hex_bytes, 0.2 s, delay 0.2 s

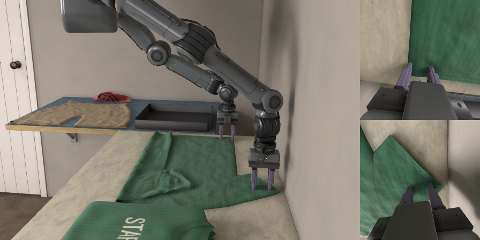R 270 530 1075, 0 100 0, 99 0 -15, 40. L 219 532 1580, 0 100 0, -99 0 15, 42. Base. Camera 546, 0 27 96, 100 0 0

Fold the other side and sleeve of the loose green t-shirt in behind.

8027FB80C8008008009347FC8018027F67FD7FF985800800800
